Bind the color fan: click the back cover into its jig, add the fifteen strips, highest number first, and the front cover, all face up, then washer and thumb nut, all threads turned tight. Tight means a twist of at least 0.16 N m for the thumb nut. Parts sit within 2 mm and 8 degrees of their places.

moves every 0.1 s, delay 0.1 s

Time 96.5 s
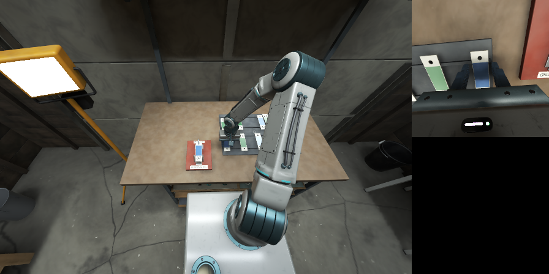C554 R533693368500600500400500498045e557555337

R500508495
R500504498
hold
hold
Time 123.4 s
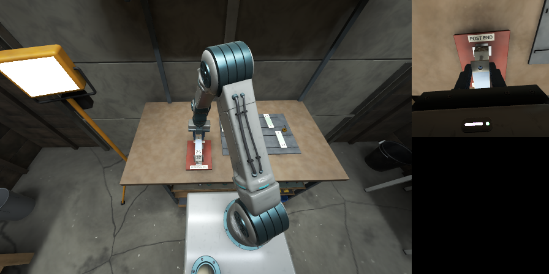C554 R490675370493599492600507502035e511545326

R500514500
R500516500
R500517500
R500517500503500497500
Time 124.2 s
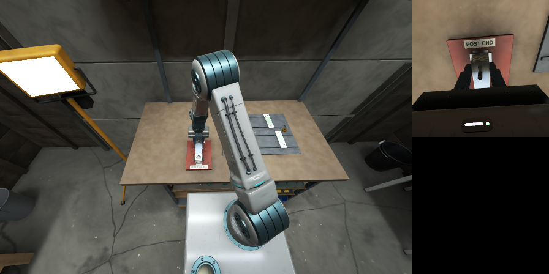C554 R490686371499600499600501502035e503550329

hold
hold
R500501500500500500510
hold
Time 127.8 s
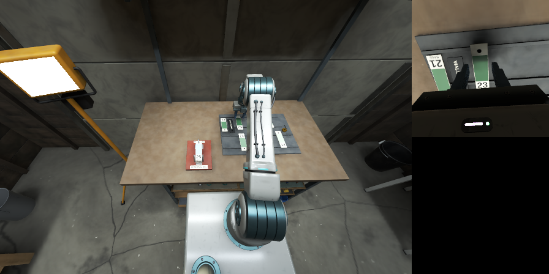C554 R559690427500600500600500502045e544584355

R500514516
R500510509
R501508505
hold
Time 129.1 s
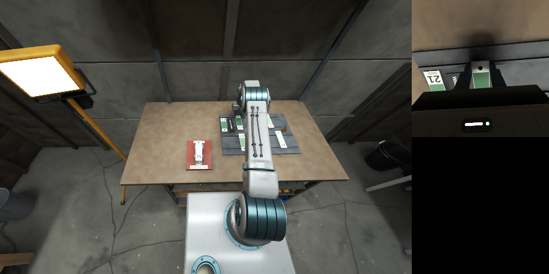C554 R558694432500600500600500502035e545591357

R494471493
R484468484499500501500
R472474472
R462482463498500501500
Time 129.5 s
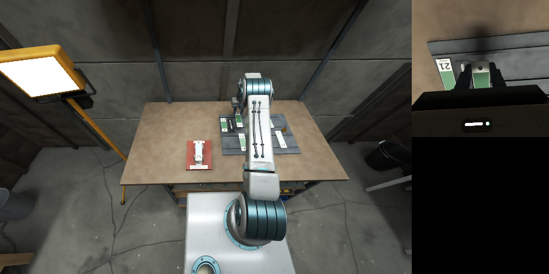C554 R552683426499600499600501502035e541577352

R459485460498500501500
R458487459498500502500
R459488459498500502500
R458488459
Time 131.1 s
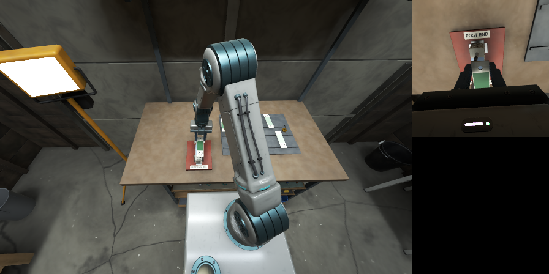C554 R492673367494599492600507501035e511542323

hold
hold
hold
hold
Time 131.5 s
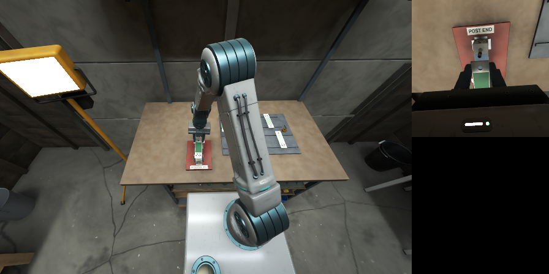C554 R491673366493599492600507501035e511542323

hold
R500501507500499500500
R499502513
R499503513
R499503509
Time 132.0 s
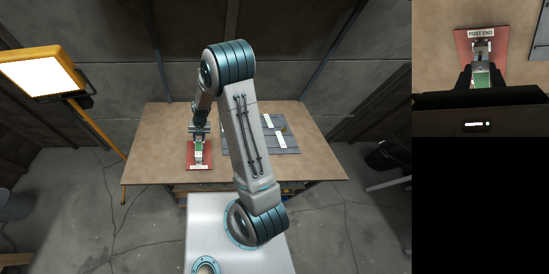C554 R490674369493599492600507502035e511544325

R500504504
R500506501
R500510500
R500512500
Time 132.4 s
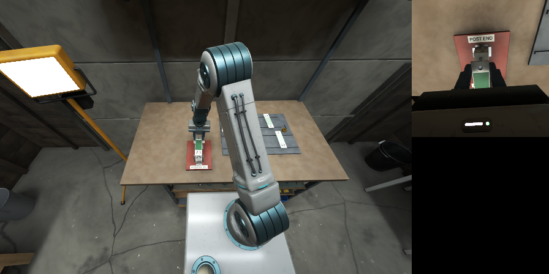C554 R490676371493599492600507502035e510546327

R501514500
R500515500501500499500
R500515500504500497500
R500514500506500495500
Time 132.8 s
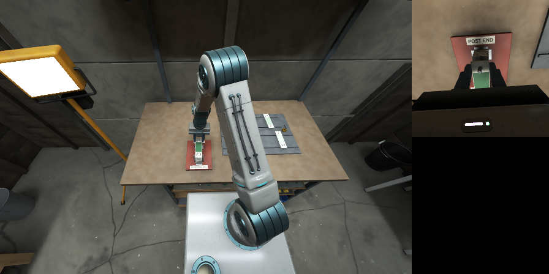C554 R490682371494600493600506502035e508549329

R500510500506500495500
R500506500503500496500
R500502500
hold
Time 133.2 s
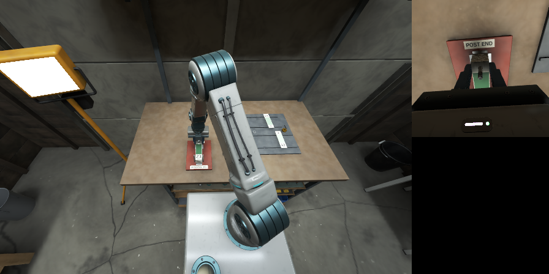C554 R490685371500600499600500502035e502550328

R500501500500500500500
hold
hold
R500501500500500500510
R500501500500500500507
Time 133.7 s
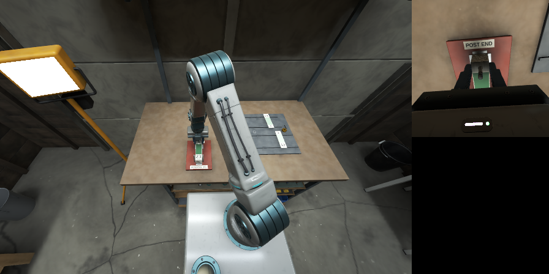C554 R490685371501600500600499502045e502550328

hold
hold
R500496501
R500490503
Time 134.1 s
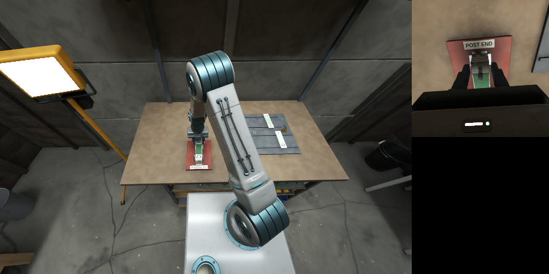C554 R490685371501600500600499502042e502550328

R500482505
R500476506
R503476509500495500500
R509478513500487500500
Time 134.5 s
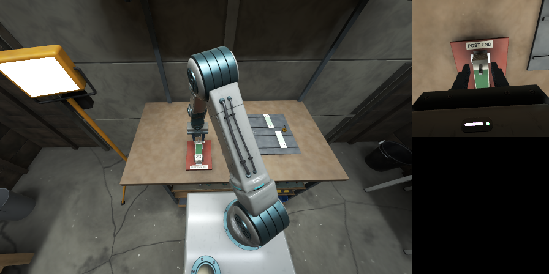C554 R490677373501600500600499504042e504546324

R515484516501475500500
R519490517501464500500
R522496517501458500500
R524498518501456501500
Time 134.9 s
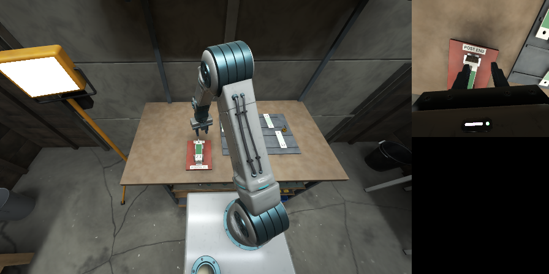C554 R496672379500600501592499540042e511544326

R524500518501455501500
R523501517501455501500
R521503518501455501500
R520506519501455501500
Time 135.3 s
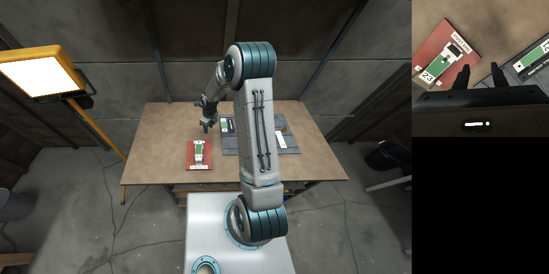C554 R507672387498600501544500590042e528546332

R520510518501455501500
R519512517500455501500
R519512518500455501500
R519512518500455501500
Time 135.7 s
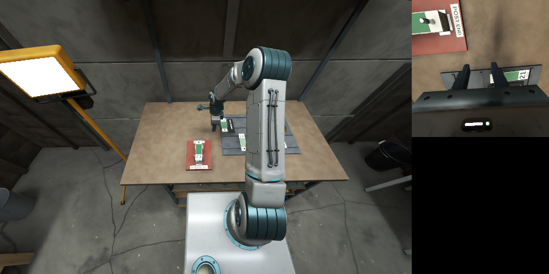C554 R514677394496600499483500599042e540553339

R519513518500455501500
R519513517499456501500
R519512517499456501500
R519511518499455501500
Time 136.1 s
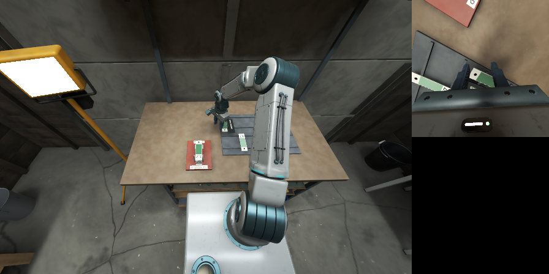C554 R521681400496600495434501576042e549561343

R520511518499455501500
R520511518499455501500
R518510516499460500500
R514507513500468500500
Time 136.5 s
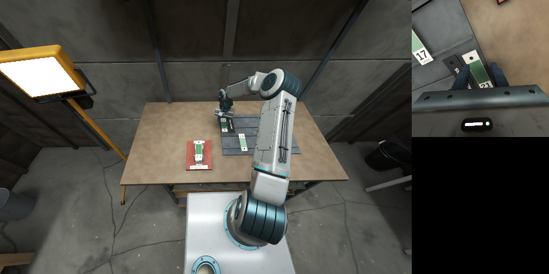C554 R530686408499600491401500517042e559575349

R508504508500479500500
R504502503
hold
R499500500500500500500
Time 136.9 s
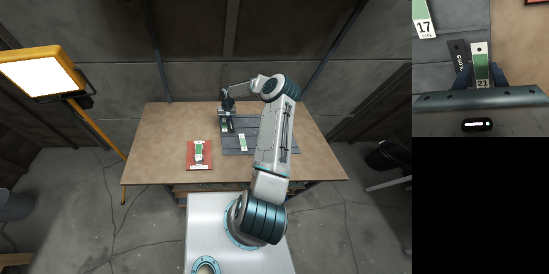C554 R532688410500600491400500498042e561578349

R500500500
hold
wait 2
R499507491
R498514484
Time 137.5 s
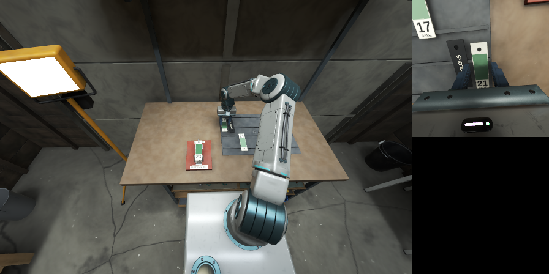C554 R532688410500600491400500498042e561578349

R499516481
R500514484
R501511490
R500508495
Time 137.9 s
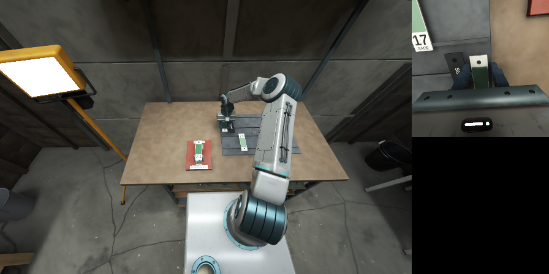C554 R531694403500600491400500498042e562577349

hold
hold
hold
R500500500500500500488
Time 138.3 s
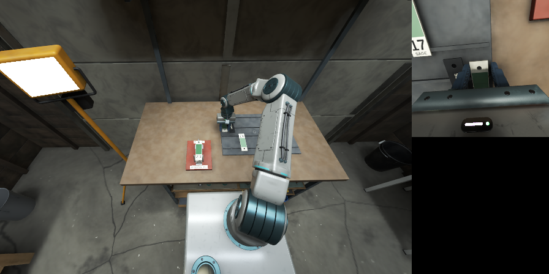C554 R531695402500600491400500498042e562578349

hold
hold
hold
R500499500
R500493499500500500494
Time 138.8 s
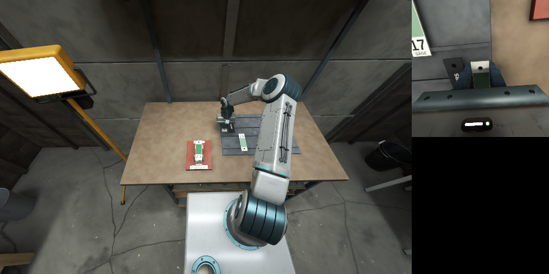C554 R531695402500600491400500498035e562578349

R500486499
R500479500
R500475501500501500500
R500473500500508500500
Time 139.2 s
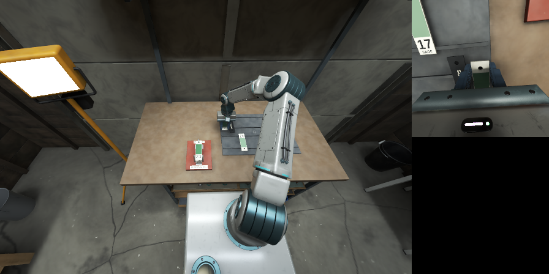C554 R531688402500600491400500499035e562573347

R499473498501518500500
R495475495502530499500
R490478492502539498500
R485483488501544498500
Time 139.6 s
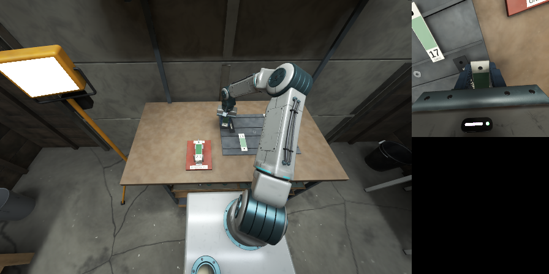C554 R530678401499600494406501535035e559563342

R482487485501545498500
R482491483501545498500
R481492483501545498500
R481493482500545498500
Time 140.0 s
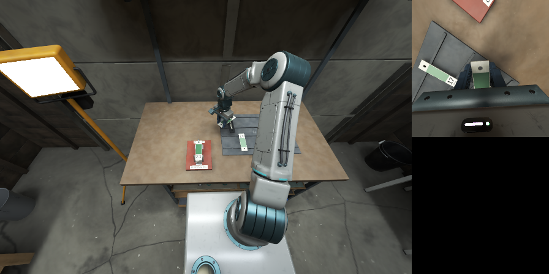C554 R522673394498600496445502583035e549554338

R481494482500545498500
R480495482499545498500
R480496482499545498500
R480498481498545498500e467489490
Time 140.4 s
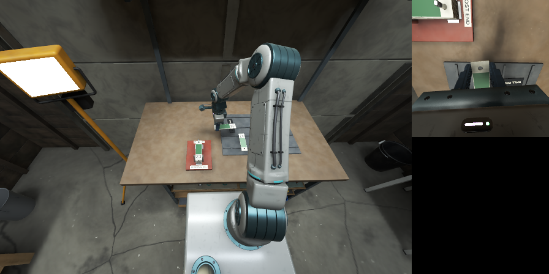C554 R515671387499600497505504600035e537547334

R480500481498545498500e467491490
R480501481498545498500e471494491
R480502481497545498500
R480502481497545499500
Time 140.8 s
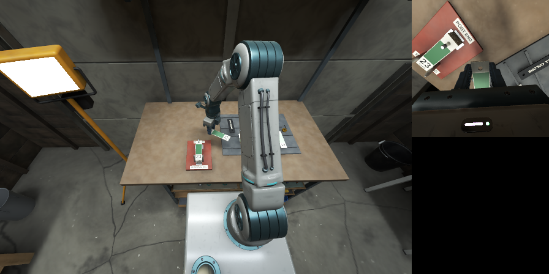C554 R507671380499600494563505578035e525544330

R479502481497545499500
R479502482497545500500
R479502482497543500500
R480503482498536500500
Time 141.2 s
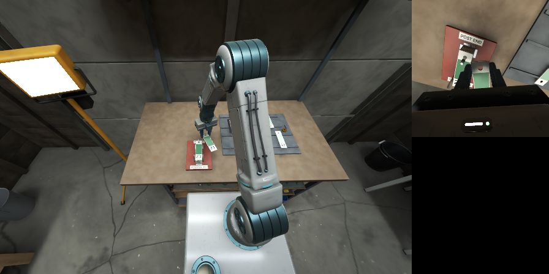C554 R498672372496600492596506527035e517543327

R481503482499527500500
R484502484499515501500
R489501489
R494501494
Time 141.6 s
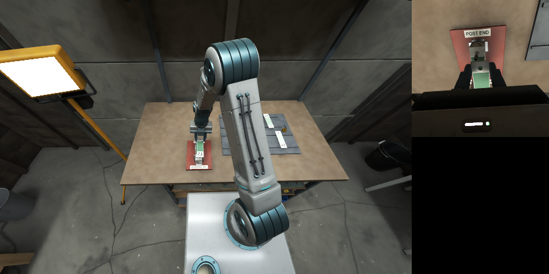C554 R492673366493599492600507501035e512542324

hold
hold
hold
R499500507
R497501513
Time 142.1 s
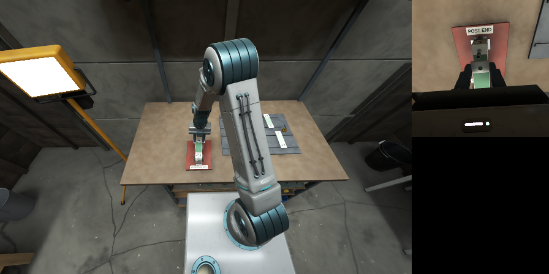C554 R491673367493599492600507502035e512542324

R498503514
R499504509
R500504504
R500505501
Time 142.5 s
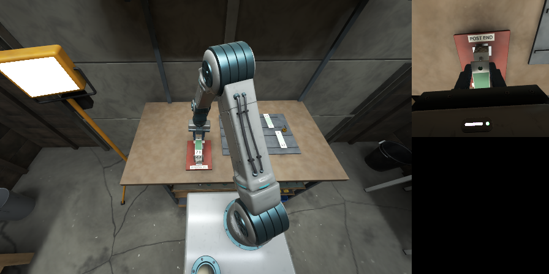C554 R490675371493599492600507502035e512545326

R500509500
R500511500
R500513500
R500513500501500499500
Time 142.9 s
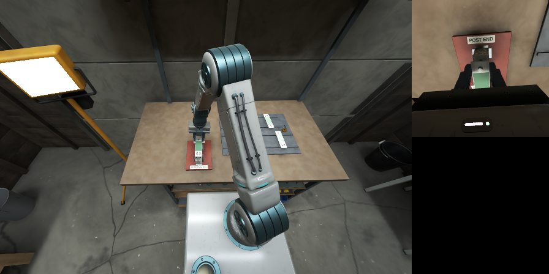C554 R490678371493599492600507502035e511546328

R500513500504500497500
R500512500506500495500
R500509500505500495500
R500506500503500496500
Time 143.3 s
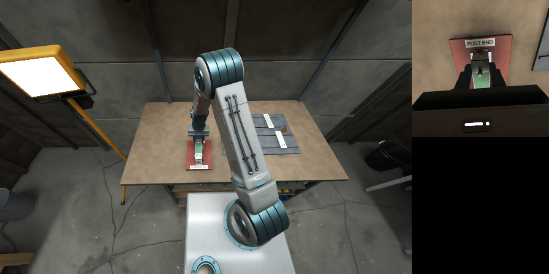C554 R490684371499600498600502502035e506549329

R501502500502500498500
hold
hold
R500501500499500500510
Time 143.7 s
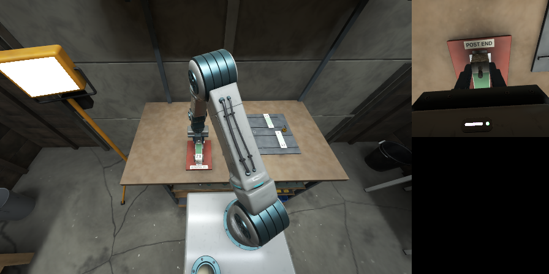C554 R490684371500600500600500502035e504549328

hold
R500501500
hold
R500499500
R500493502
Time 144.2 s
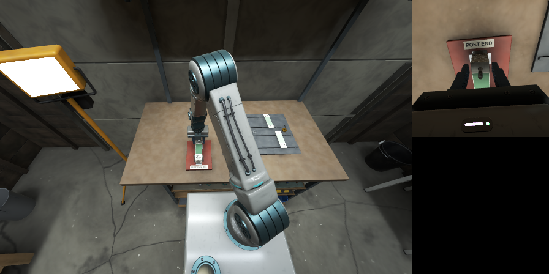C554 R490684371500600499600500502045e504550328

R500486504500501500500
R502476506500508500500
R506471507500518500500
R517475506500531500500
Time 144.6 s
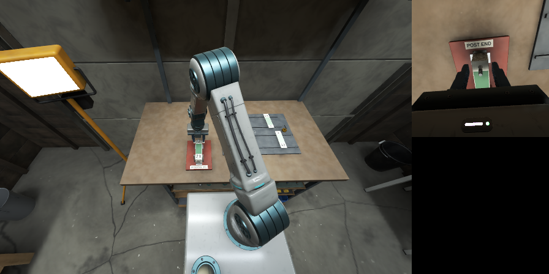C554 R491678373500600499600500495045e505545324

R528485502500539500500
R536494498500544500500
R538497497500545500500
R538499496500545500500
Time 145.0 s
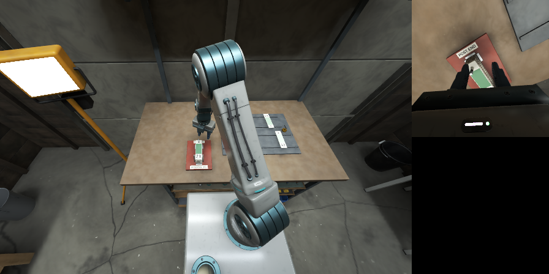C554 R502672373500600500583500444045e507542321

R538501497500545500500
R538504498500545500500
R537507499499545500500
R536510501499545500500
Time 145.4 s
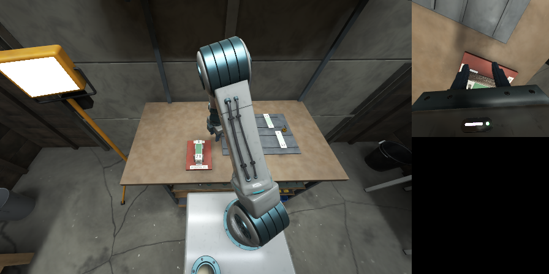C554 R517673372499600500533500406045e509542322

R536512502500544499500
R536513502500544499500
R536513502500545500500
R536513502500545500500
